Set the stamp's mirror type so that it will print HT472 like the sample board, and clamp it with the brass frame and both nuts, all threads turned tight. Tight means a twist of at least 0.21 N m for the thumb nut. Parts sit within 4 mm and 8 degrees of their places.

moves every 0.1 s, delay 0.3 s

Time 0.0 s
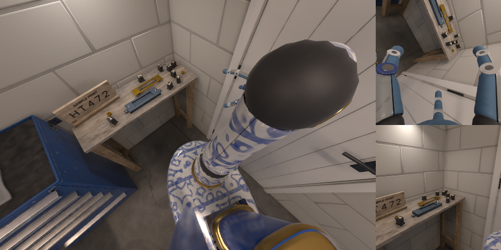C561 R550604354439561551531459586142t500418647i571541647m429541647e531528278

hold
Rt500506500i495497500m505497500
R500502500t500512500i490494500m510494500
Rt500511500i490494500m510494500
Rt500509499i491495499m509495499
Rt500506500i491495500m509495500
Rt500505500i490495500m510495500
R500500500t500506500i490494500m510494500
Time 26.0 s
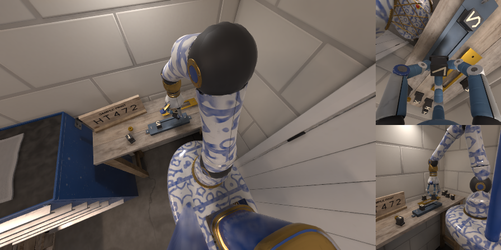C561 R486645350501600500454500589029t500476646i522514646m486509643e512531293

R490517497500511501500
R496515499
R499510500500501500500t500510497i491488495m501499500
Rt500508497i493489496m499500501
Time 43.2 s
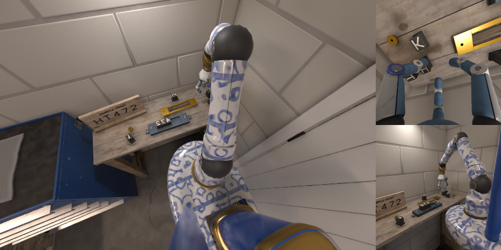C561 R531649400499600500410499543050t500467646i529516646m472516647e527546327

R529499526501482500500
R519499518501488500500
R508499509
hold
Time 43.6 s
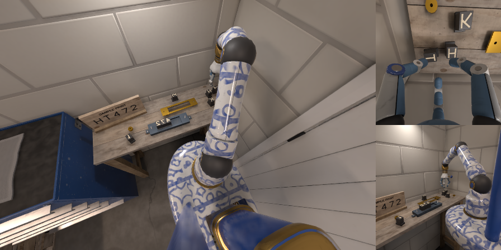C561 R547648415499600500400499508050t500467646i529516646m472516647e537557338

R500500500501500499500
hold
hold
hold
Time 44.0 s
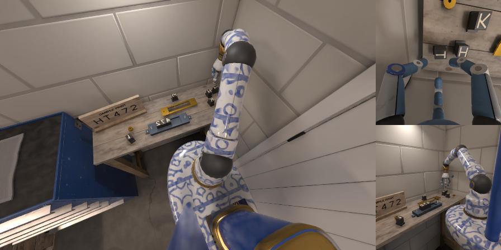C561 R551648418499600500400499501050t500467646i529516646m472516647e540562341

R499503497500499500500
R498507494
R498514494499499500500
R499521495
R500525497
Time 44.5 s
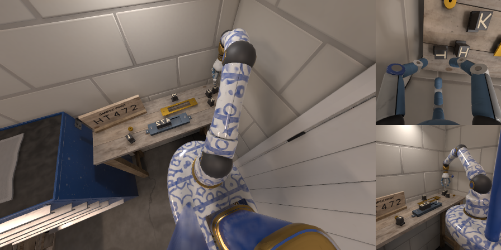C561 R551649418500600500400500500050t500467646i529516646m472516647e540561341

R500523499
R500516500
R500510500
R500505500
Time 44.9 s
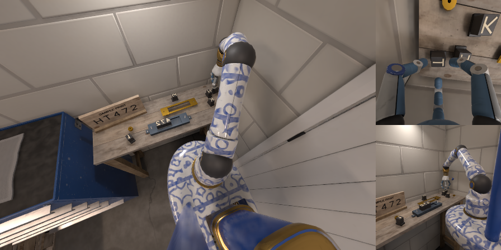C561 R550655416500600499400500499050t500467646i529516646m472516647e540562342

hold
hold
R500499500
hold
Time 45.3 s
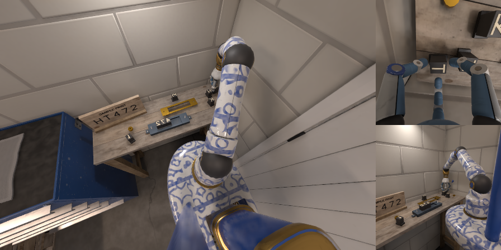C561 R550662416500600499400500499050t500467646i529516646m472516647e540564343

hold
Rt500502500i498499500m503498500
Rt500508500i493496500m507496500
Rt500511500i490495500m511494500
Rt500511500i490495500m510494500
Rt500499500i501500500m505497500
Rt500502499i497497499m502499499
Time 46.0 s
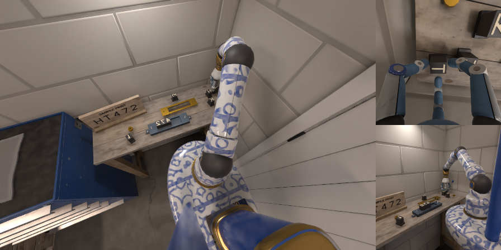C561 R550662416500600500400500499041t500472646i525514646m476514647e540564343

Rt500507497i492493496m505497497
Rt500512496i486490494m510494494
R500499500t500513495i485489493m511494494
R500495500
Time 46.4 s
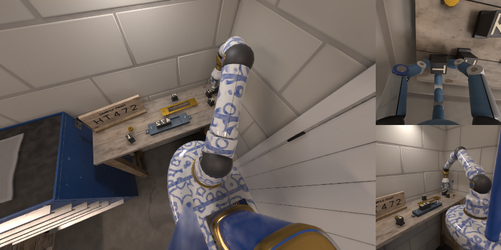C561 R550662416500600500400500499033t500474647i524515647m483510647e540564343

R500489500t500509497i491491496m504498498
R500480500
R499473499
R494472494500503500500t500510496i490490495m506497497
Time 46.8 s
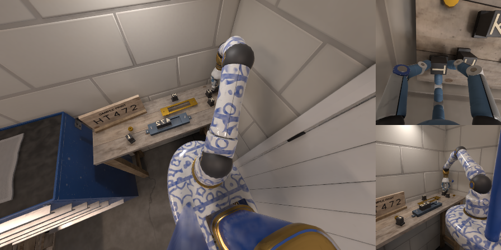C561 R550660416500600500400500499029t500476647i522515647m486508645e540564343

R488475488500508500500t500511496i488489494m507496497
R478482479500516500500t500512495i487488493m509495496
R470489471500523500500
R464494465499526500500i487487493
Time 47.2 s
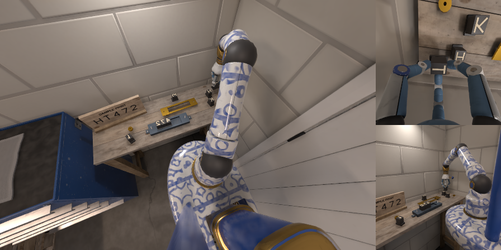C561 R548650414500600500400500503029t500476647i522515647m486508645e539559340

R461496462499528500500
R460497461499529501500
R460497461500529501500
R461497461499529500500
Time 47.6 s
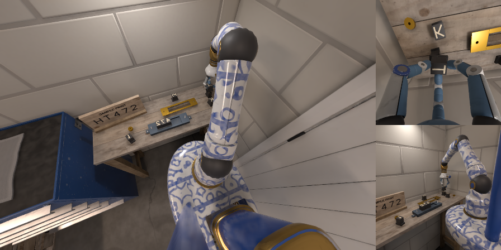C561 R536646402500600500406500535029t500476647i522514647m486508645e532548330

R460497461499529500500
R460497462499529500500
R461497462499529501500
R461497462499529501500
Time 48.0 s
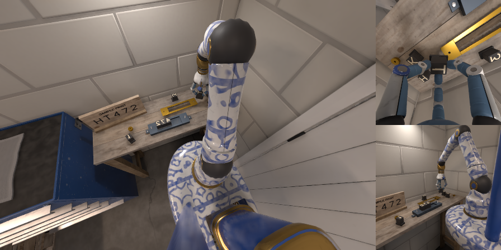C561 R519645386500600501430499571029t500476647i522514647m486508645e523539318

R460497461499529500500
R460497461499529500500
R461497463499528501500i488486493m507496496
R466501467499525501500
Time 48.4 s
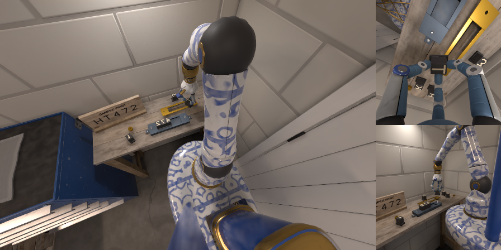C561 R504644371500600501460499592029t500476647i522514647m486508645e517534306

R471506472499521500500
R480513481499515500500
R489517490500508501500
R496516497500503501500
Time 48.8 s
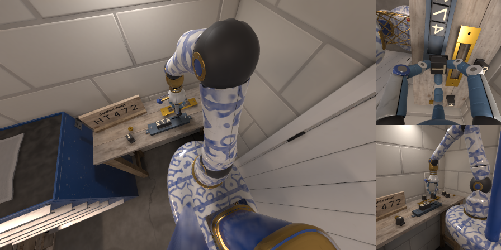C561 R488643356500600501499499600029t500475647i522514647m487508644e515531296

R499511499
R500506500t500511496i489488494m504497498
Rt500509496i491490495m501499499
hold
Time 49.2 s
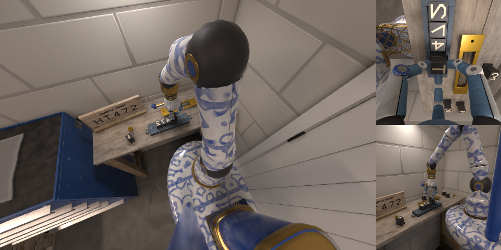C561 R482650350500600501514500599029t500475647i522513647m487508644e512532297

Rt500510496i491489495
Rm502498499
hold
hold
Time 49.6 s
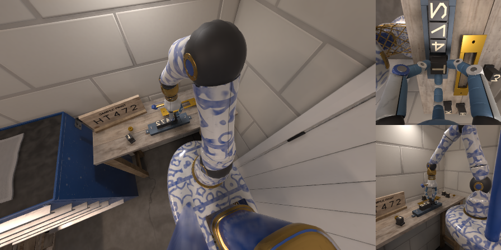C561 R482651350499600500514500599030t500475646i523514647m486508645e511533298

R500500499501500501500
R500502498503500502500
R500504496505500502500
R499505496506500502500
R499505496506500503500
R500504497505500503500
R500505498503500501500
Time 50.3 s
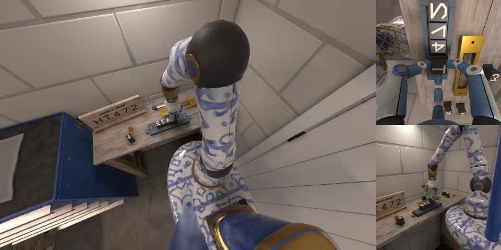C561 R482652350498600503514497599030t500475646i523514647m486508645e512532297

R500505499
R500506500
R501505500
R501503498
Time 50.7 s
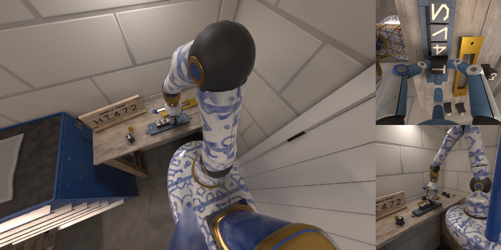C561 R481654349494599512514489598030t500475646i523514647m486508645e513531295

Rm501499500
R500501500497500499500
R499502503493500497500
R497503504491500497500
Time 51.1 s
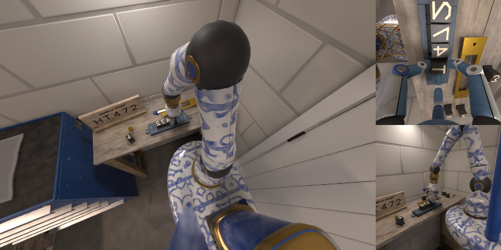C561 R481656348495599512514489598030t500475646i523514647m486508645e512532296

R496503503492500497500t500511496i490489494m502498499
R497502501
R497503500i489488494m503498499
R498504499
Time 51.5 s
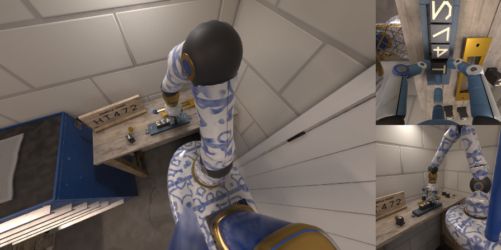C561 R481657349497600505514495599030t500475646i523514647m485508645e510533300

R499504500
hold
R500500500i488487494m504497498
Rt500512496
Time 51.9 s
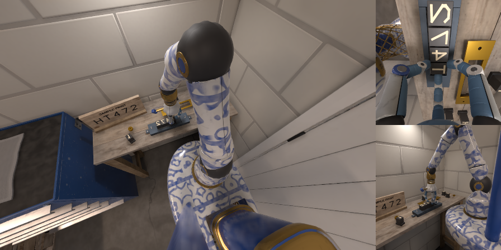C561 R480659349499600500514500599029t500475646i522514646m486508645e508535303

R500500500
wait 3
R499499500t500507498i493492497m502498499
R499498500t500501500i499499500m501500500
R500498500t500499500i501500500m499500500
R500496500t500499500i501501500m498501500
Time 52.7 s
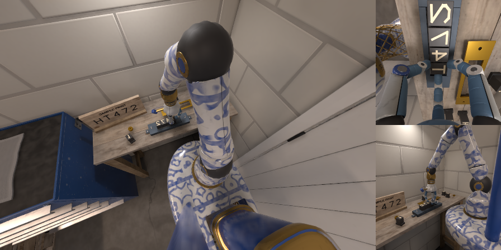C561 R480659349499600500513500599029t500475647i522514646m486508645e508535303

R500492500t500498499i501501499m498501500
R502488501t500498499i502501499m497502500
R507484507t500493500i506503500m490506501
R514482515t500495500i505502500m489507501
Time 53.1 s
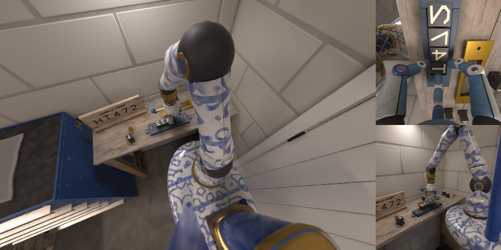C561 R480657349499600500514500599033t500473647i524515647m485509645e508534302

R525487525500499500500i502500500m491506501
R535493533m495503501
R540497539500498499500
R542498541
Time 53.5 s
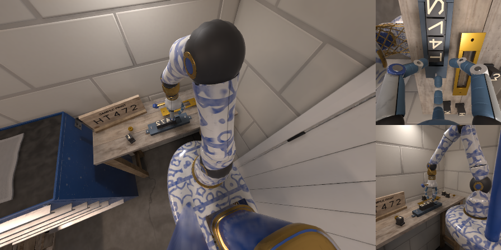C561 R484651353499600500513500599047t500467647i529517647m475514646e511533300

R542499541500499499500
R543499542500499500500m499500500
R543499542501498500500
R542498541501498499500
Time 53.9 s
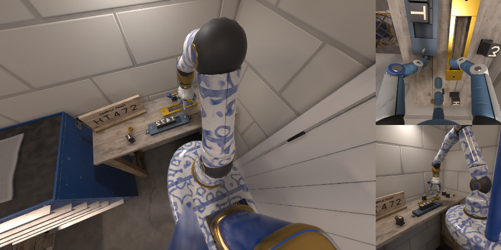C561 R501649370499600500511500599049t500467647i528516646m472516647e514535307

R542498541
R542499541501499499500
R541499540501498500500
R537499537
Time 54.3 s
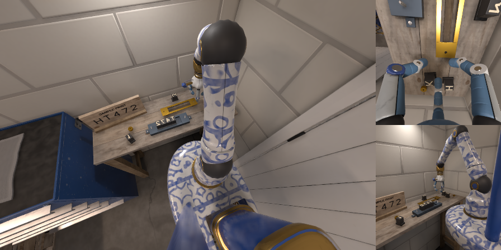C561 R517649385499600499509501600050t500467647i528516646m472516647e519540318

R528499528501499499500
R519500518
R509499509
hold
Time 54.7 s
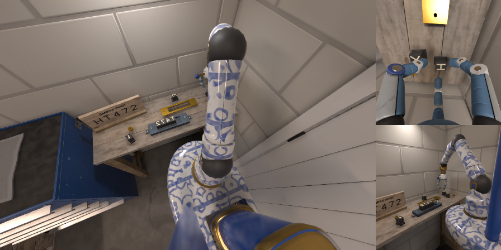C561 R536648403500600499507501600050t500467647i528516646m472516647e525548330

hold
hold
hold
R500505500501500498500
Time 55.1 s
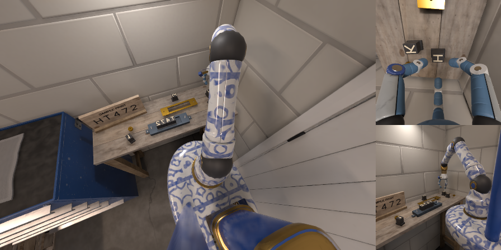C561 R539648407501600500506500600050t500467647i528516646m472516647e527551334

R500511500502500496500
R500518500504500494500
R501523500504500493500
R501524499503500495500
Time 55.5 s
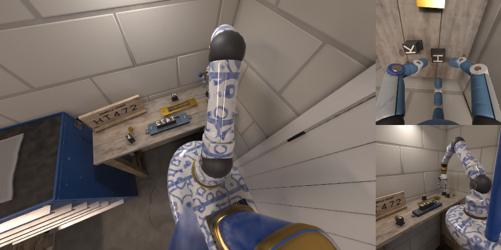C561 R539650407502600501506499600050t500467647i528516646m472516647e526551334

R500521500
R500515500
R500509500
R500504500
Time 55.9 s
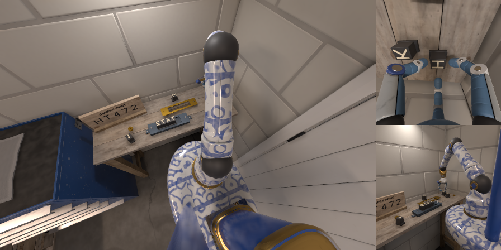C561 R540659407510599505506494600050t500467647i528516646m472516647e523553335

hold
R500500500
R500500500500500499500
hold
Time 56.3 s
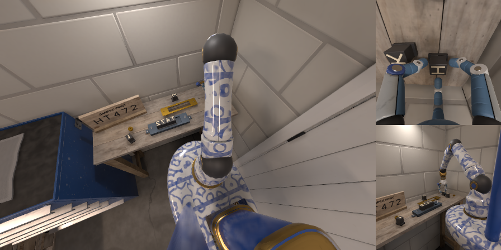C561 R540663407510599505506494600050t500467647i528516646m472516647e523554337

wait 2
Rt500505500i496497500m505497500
Rt500511500i491495500m510494500
Rt500512500i490494500m511494500
Rm507496500
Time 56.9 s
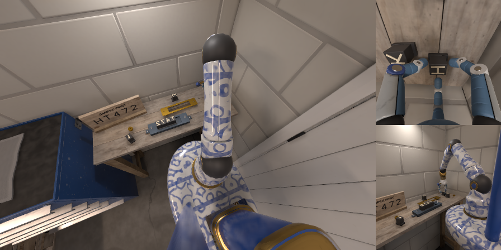C561 R540663407511599505506494600050t500467647i528516646m472516647e522554337

Rt500502498i496496497m503499497
R500500500t500505496i491492494m506497495
Rt500509495i488489492m509495494
Ri490490494m507496496
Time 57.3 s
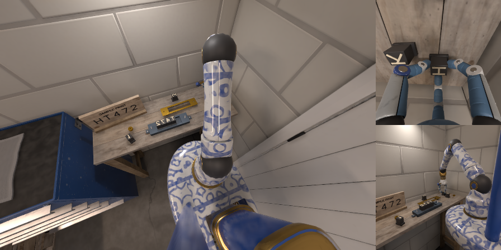C561 R540663407511599505506494600034t500475648i523515648m481511647e522554337

R500497500t500512496i489490495m507496498
R500492500t500509497i494492497m502499500
R500484500
R500475499t500508497i493491497
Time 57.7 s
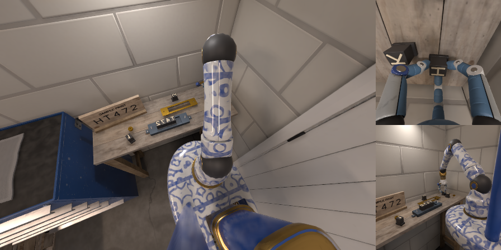C561 R540663407511599505506494600030t500474646i521514645m485508643e522554337

R497471496i493490497
R491472490t500509497i492490496m503498498
R482479481500501500500t500510497i491489495m505497498
R473486472500502500500t500511496i489488494m506496497
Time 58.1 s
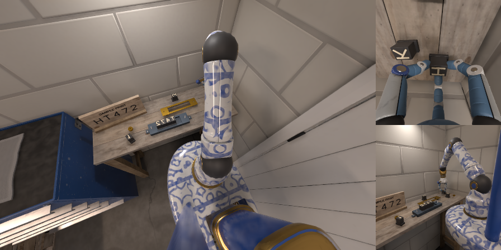C561 R540656407511599506506494600030t500475646i521514646m485509644e522552334

R466492465t500512496
R463495460499502500500i489488494
R462497459
R461497459499502500500i489487494
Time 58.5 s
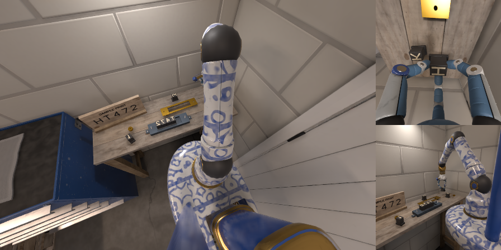C561 R533647399511599506507493600030t500474647i522514646m486509644e519544325

R461497459
R461497458499502500500
R461497459
R461496459499502501500
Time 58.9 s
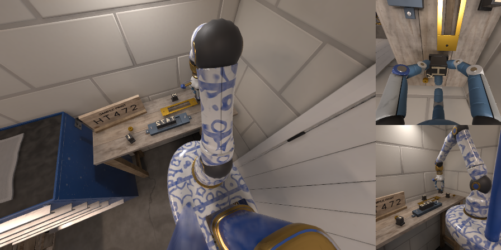C561 R517646382511599506509493599029t500475647i522513646m486509644e515537312

R464498461
R468502465499501500500
R475509474499501500500
R484516485
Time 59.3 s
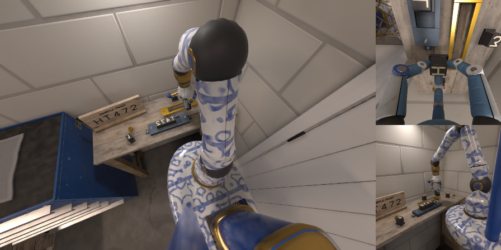C561 R500644365511599506512493599029t500475647i522513646m486509644e513533300

R493517493t500511496i490488495m502497499
R498514497t500512495i489487494m504496498
R500509499t500510496i491488495m501498499
Rt500508497i493490496m499499500
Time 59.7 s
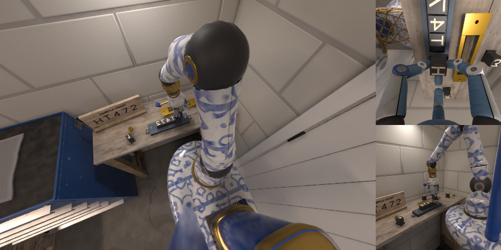C561 R489648354512599505513494599029t500475647i522513646m486509644e511532297

hold
Rt500510496m500499500
hold
hold
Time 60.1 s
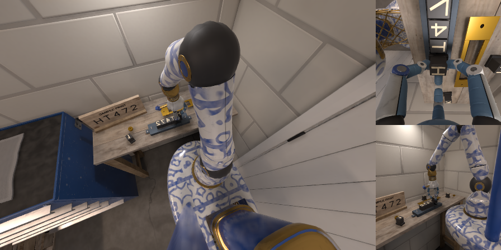C561 R489652353511599505513494599030t500474647i522513646m485509644e509533299

R500501500501500502500i492489495m502499499
R500503499502500505500t500510496
R500505498503500508500i491488495
R500505497503500509500m502499499
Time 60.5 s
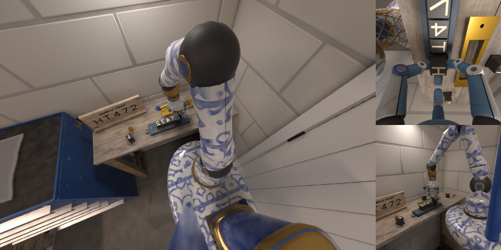C561 R489652353511599505513494599030t500475646i523513646m485508644e509533299

R500505497503499509500t500511496m503498499
R500505498503499507500i490488495
R500505499
R500505500i490487494
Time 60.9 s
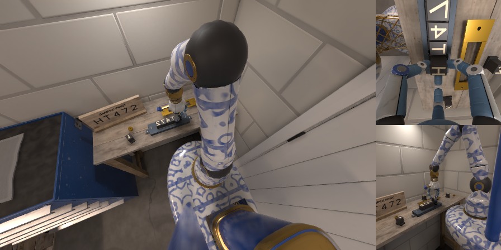C561 R488654352501600508514492599030t500475646i523513646m485509644e512532297

R500505500
R502503499
R502502498499500499500
R499502499497500495500
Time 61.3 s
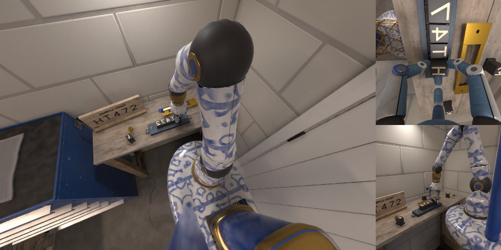C561 R488656352495599511513490599030t500475646i523513646m486508644e513532297

R496502501496500491500
R495503502496500489500
R495503502497500490500
R496502502498500494500
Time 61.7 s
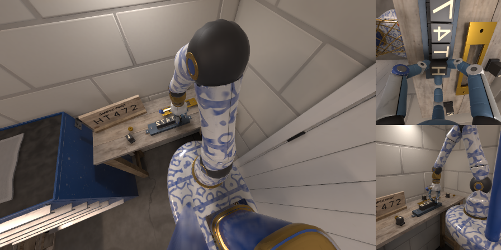C561 R488658351498600509513491599030t500475646i523513646m486508644e511533299

R498502501
R499503500
R500505500
hold
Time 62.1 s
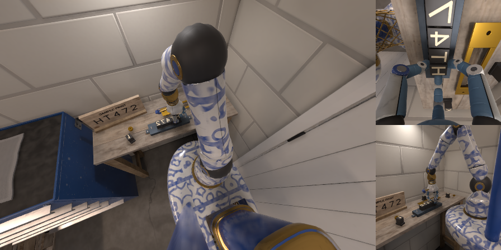C561 R487659352511599505512494599030t500475646i523513646m486508644e505535302

R500499500i489487494m504499498
hold
hold
hold
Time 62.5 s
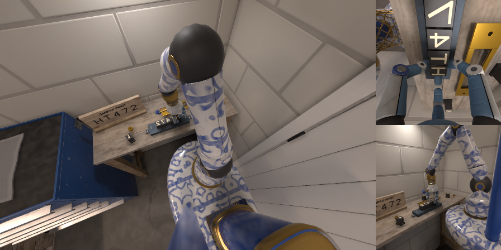C561 R487660352511599504512495599030t500475646i522513646m485508644e504536303

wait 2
R500499501t500508497i492492496m502499499
R500498501t500502499i498497499m501500500
R500497500t500499500i501500500m499500500
R500497500t500499500i501500500m499501500
